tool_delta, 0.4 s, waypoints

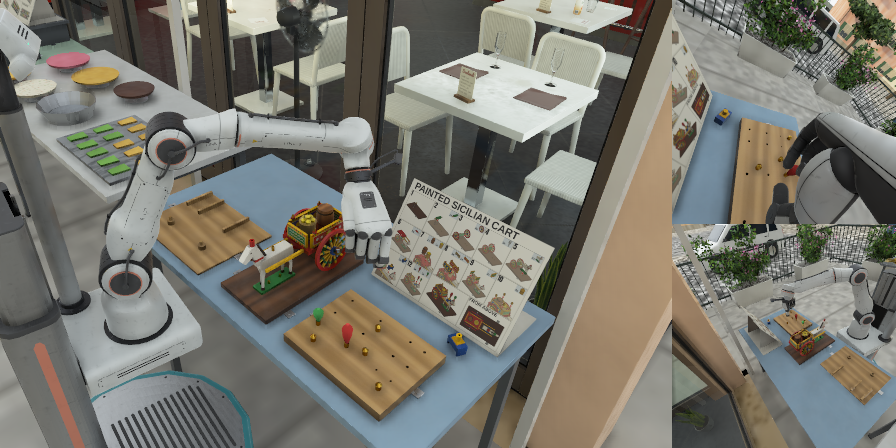R 113 869 1060, -3 100 1, 27 1 -96, 13, tips 24 41 154, 25 89 156, 9 62 105, -14 57 93, -30 56 84. Base. Camera 1048, 2 59 81, 100 -3 0

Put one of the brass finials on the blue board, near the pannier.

R504580634499503519498t500502500i500500500m500500500r500500500l500500500
